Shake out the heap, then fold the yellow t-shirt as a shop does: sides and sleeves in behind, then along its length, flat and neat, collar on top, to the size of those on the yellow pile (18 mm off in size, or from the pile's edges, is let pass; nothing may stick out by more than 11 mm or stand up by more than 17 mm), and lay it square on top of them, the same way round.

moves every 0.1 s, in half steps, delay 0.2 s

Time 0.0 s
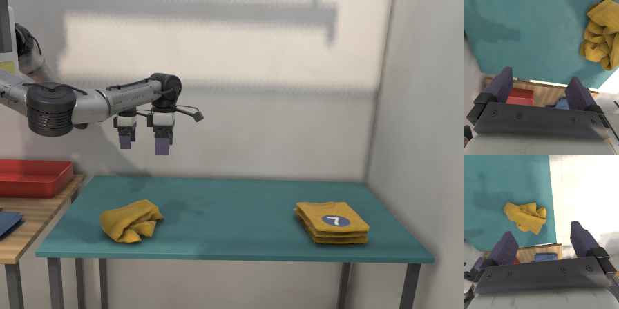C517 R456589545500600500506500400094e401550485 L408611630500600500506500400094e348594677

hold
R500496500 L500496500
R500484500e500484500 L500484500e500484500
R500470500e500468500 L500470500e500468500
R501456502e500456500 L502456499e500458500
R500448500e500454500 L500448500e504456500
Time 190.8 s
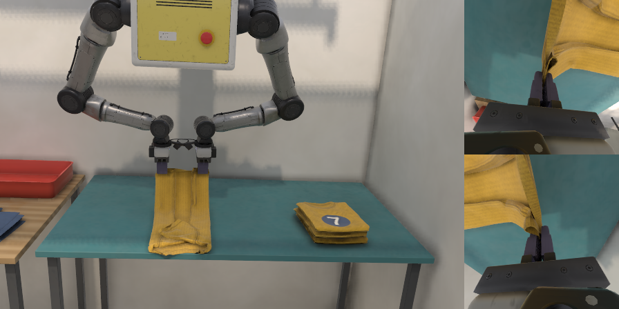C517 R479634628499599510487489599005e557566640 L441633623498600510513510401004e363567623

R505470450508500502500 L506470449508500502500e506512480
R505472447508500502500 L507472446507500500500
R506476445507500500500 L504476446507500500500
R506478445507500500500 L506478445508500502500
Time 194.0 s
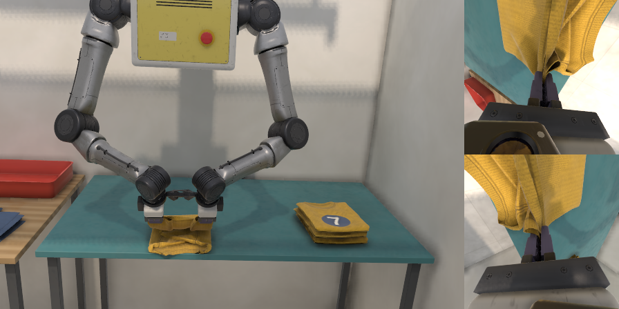C517 R488645547494586550490450586004e550580574 L450645543494586550510550414004e387579560

hold
R501500502
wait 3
R501508494503502501500 L500510496503500501500
R503516489506502501500 L501520490504500500500
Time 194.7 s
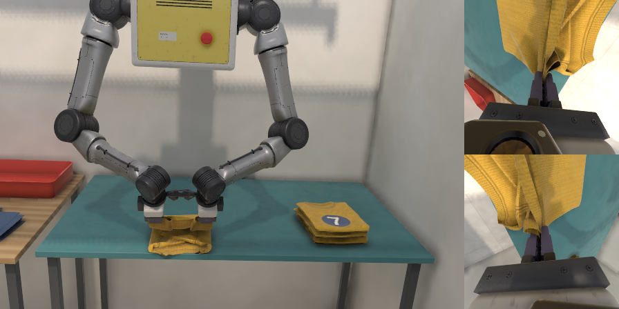C517 R488645548494586550490450586004e550580574 L450645543494586550510550414004e387579561

R502522487506500501500 L502526487506500501500
R501526490504500500500 L501526490506500501500
R500530493504500500500 L502528492
R500530493504500500500 L500530493504500500500
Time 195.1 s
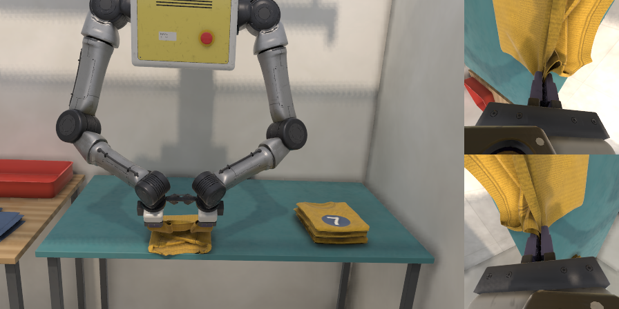C517 R489649546494585553491447584004e547580572 L450649541494585553509553416004e391579558

R501530494504500500500 L500530493
R501530497506500501500 L502530496504500500500
R501530497 L499530498506500501500
R501526497503500501500 L499528498
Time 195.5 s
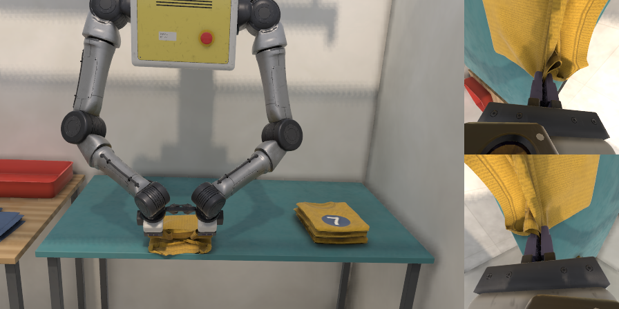C517 R489656544494583556491443582004e543580569 L450656539494583556509556418004e395579556

R499516498 L502516499503500501500
R500506500 L500504500
L500500500
hold
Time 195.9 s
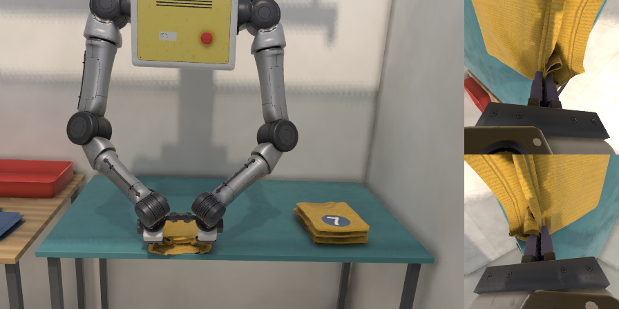C517 R489660544494582557491443581004e541580568 L450660539493582557509558419004e399579555

hold
hold
R500500500
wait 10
R500500500503500501516 L500500500500500500517
R500498500 L499498498
R501496497500500500500 L501496497
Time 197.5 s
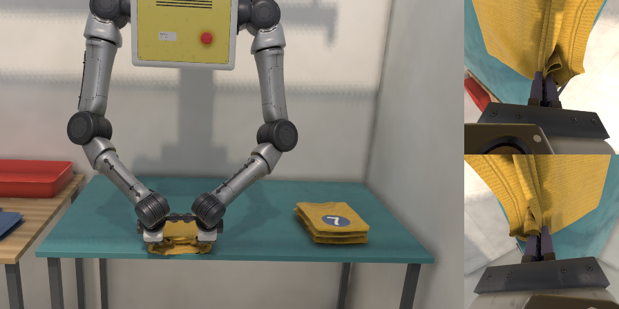C517 R489660544494582558491442581004e541580567 L450660539493582557509558419004e399579555

R501496497 L501496497
hold
hold
hold
